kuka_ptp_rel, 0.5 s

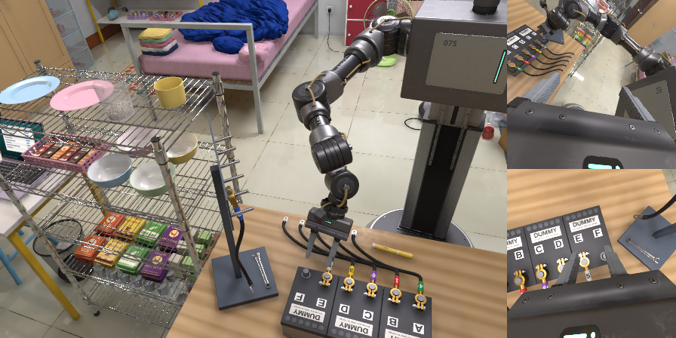R joints 77 22 -81 64 -62 -35 -66, 748 -226 180, 54 -7 -84, 6 -99 12, 46. L joints 85 53 -33 138 -64 27 -40, 374 131 537, 10 -86 -50, -88 -31 36, 110. Torso joints 785. Camera 1322 -11 1001, -64 -43 -64, -48 87 -11

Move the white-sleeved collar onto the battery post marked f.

R: PTP_REL {A1 -1.43, A2 -4.31, A3 0.44, A4 -12.13, A5 -0.62, A6 11.65, A7 -7.51}
